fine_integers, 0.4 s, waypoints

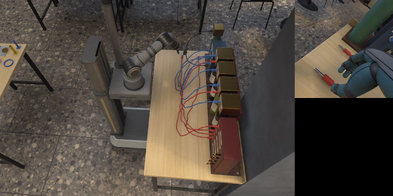R 390 406 65, 0 17 -99, 100 -1 0, 24, tips 13 21 104, 18 58 105, 3 57 105. Base. Camera 296 -903 1476, -9 52 -85, 100 8 -5
39024,40597,6520,-21411,-21229,-1795,2426,1258,2085,10429,1805,5802,10536,319,5739,10475,0,0,0

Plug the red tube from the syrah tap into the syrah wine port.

40516,41312,1064,-21544,-21075,-1935,2480,1237,2075,10456,1809,5872,10528,318,5733,10479,-3,2,1
